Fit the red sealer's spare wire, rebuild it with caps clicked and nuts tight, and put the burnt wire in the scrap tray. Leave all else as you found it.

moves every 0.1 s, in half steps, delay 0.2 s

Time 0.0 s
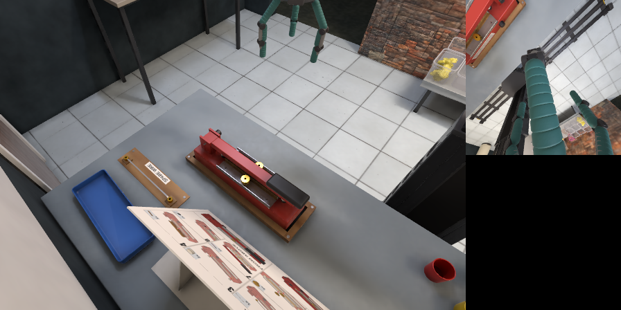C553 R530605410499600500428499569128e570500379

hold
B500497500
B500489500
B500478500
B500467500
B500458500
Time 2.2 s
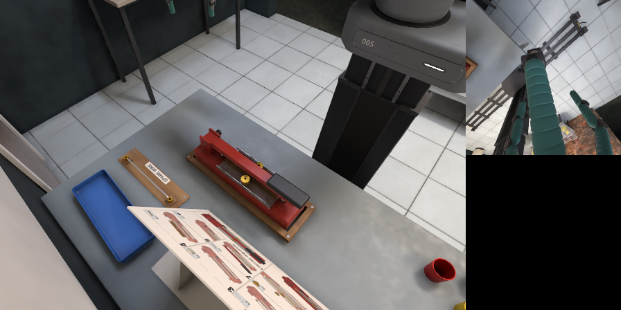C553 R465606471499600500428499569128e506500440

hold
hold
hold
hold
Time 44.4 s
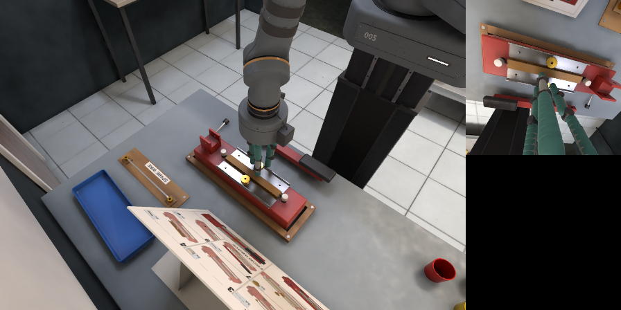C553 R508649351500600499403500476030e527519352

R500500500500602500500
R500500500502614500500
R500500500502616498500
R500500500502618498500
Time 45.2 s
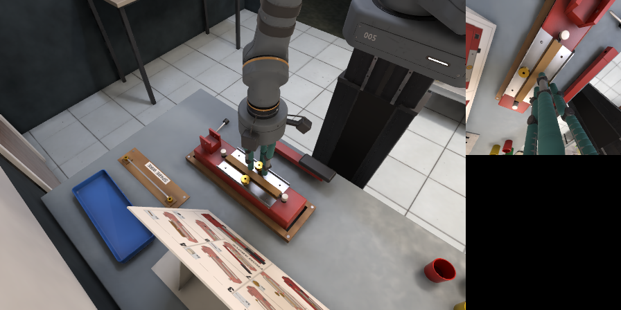C553 R508649351500600499450501586027e525519352

R502500498500500500500
hold
hold
hold
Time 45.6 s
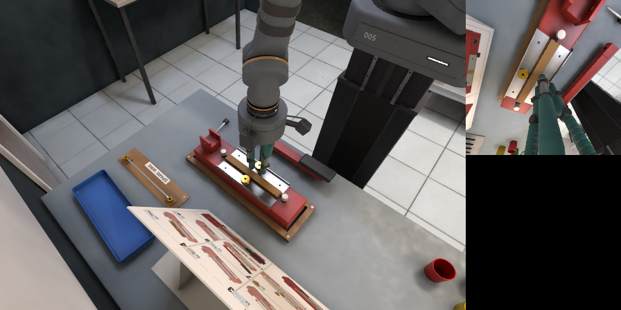C553 R508649351500600499452501587021e525519352

R502500498500478500500
R502500498498432500500
R502500498498396500500
R502500498498384500500e508504501
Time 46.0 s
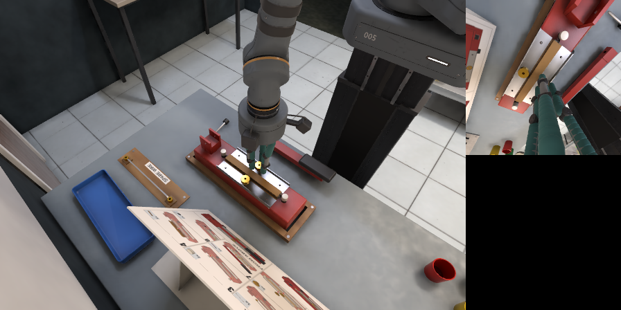C553 R508649351500600499434501575020e525519352

R502498498498382500500
R502494498498382500500
R502494498498404500500
R500496498500448500500
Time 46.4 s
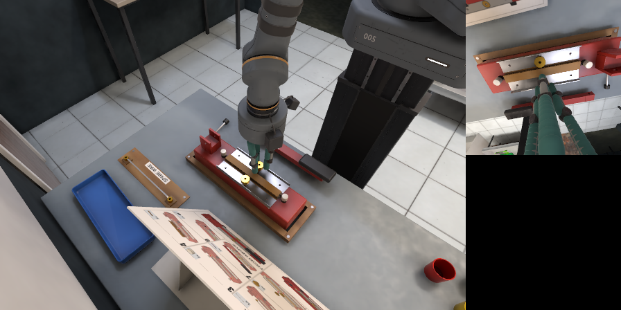C553 R508649351501600499400501510020e526519353

hold
hold
hold
R500486502498506500500
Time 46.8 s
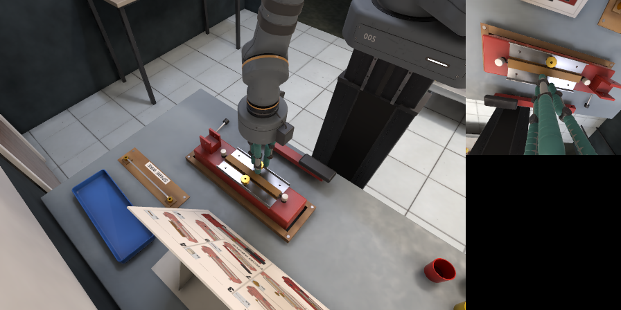C553 R508648351501600500403501476020e527518352

R497474510498516500500
R491478533500544500500
R484492555502576500500
R479504562502594498500
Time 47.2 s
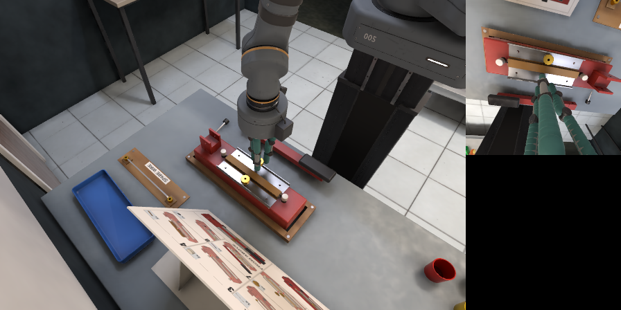C553 R508645353501600499401500485020e527516353

R479510562502600498500
R481514562502602500500e491516547
R481514562502604500500
R484520561502604500500
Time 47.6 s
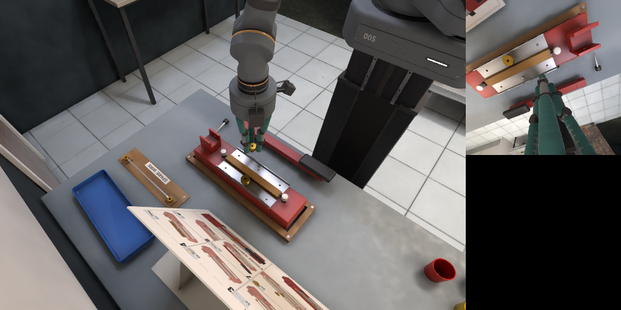C553 R504646366501600499415501553020e523516363

R482528556502604500500
R483540549502606500500
R488548541502604500500
R493554529502594500500
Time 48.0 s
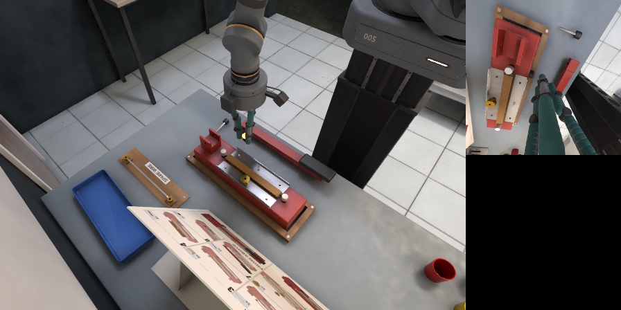C553 R500651379501600499477501597020e520521373

R494554517502582500500
R497542508502552500500
R500528502502522500500
R500514500e508514497
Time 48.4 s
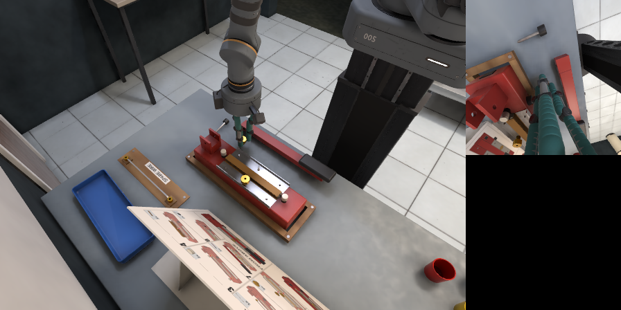C553 R499663385501600499543500590020e514533379

hold
hold
R500504498500500500500
hold
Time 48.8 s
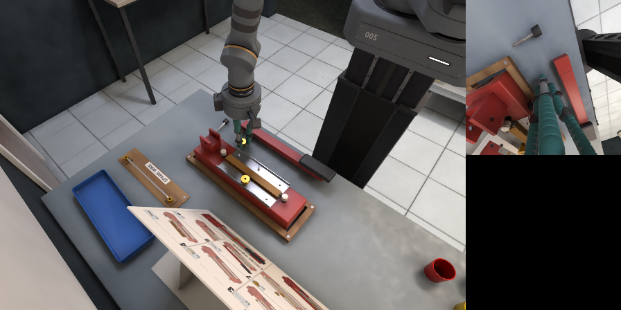C553 R499665385500600500546500589020e515535379

R500500500
hold
hold
hold
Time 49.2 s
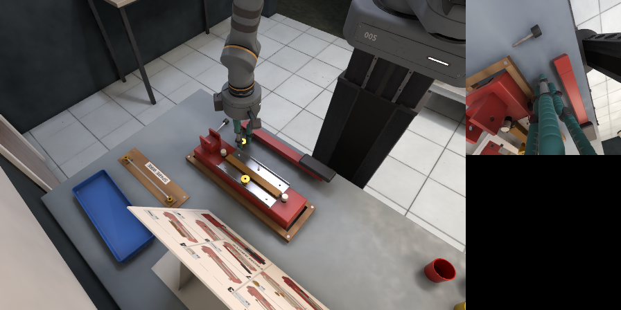C553 R499665385500600500546500589020e515534379

R500500500500500500510
hold
hold
hold
hold
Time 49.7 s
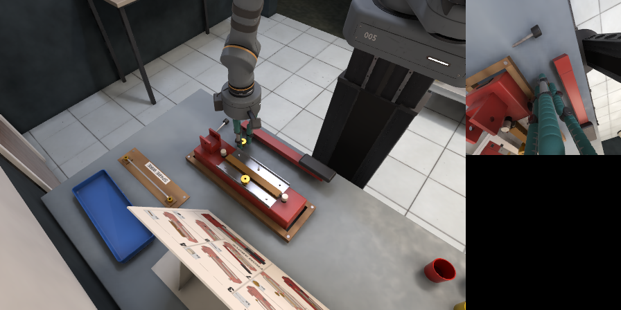C553 R499665385500600500546500589026e515534379

R500486498500502500500
R500468498500508500500
R501446490500532500500
R500428478500564500503
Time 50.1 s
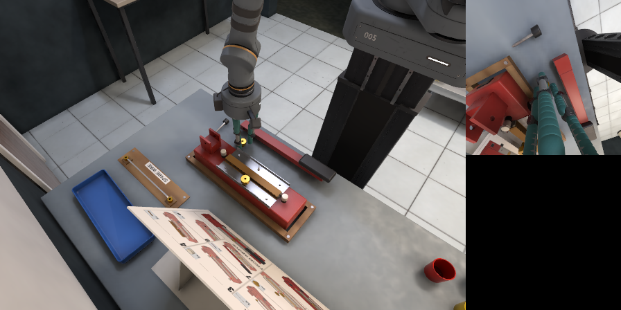C553 R499664385500600500546500589031e515533379

R501428456500588498500
R500440438502602498500
R500458422502608498500
R501472412500608498500
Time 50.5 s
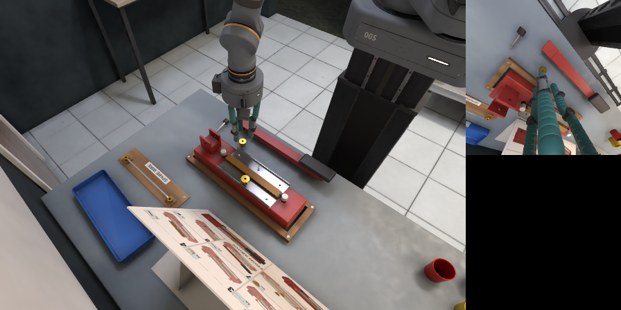C553 R499650380500600499578501562034e519521374

R501482408500608498500
R500490407502608498500e521500432
R499494409502610500500
R503498416500608500500
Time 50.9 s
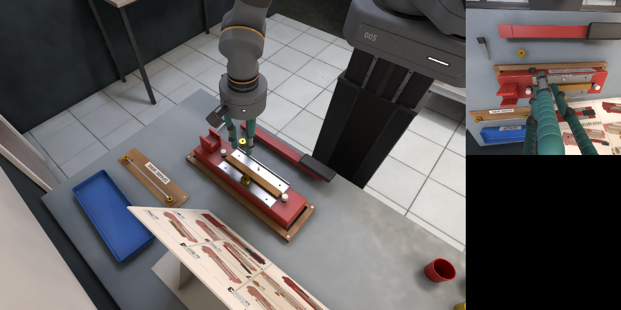C553 R499643362500600500599500487034e523515360

R500502438500590500500
R498508462500566500500
R500508482500538500500
hold
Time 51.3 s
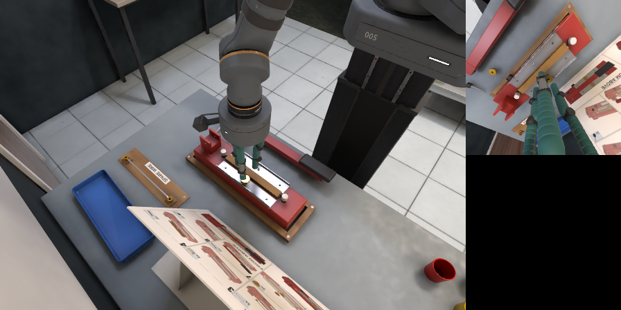C553 R499642344501600500563500423034e527516347

R500500498
hold
hold
R500506500500516500500
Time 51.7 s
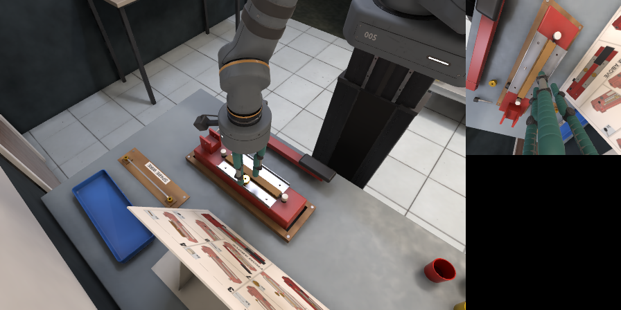C553 R499643342501600500549499413034e527518346

R500514500500534502500
R500520500500532502500
R500522500500520500500
R498518500500510500500
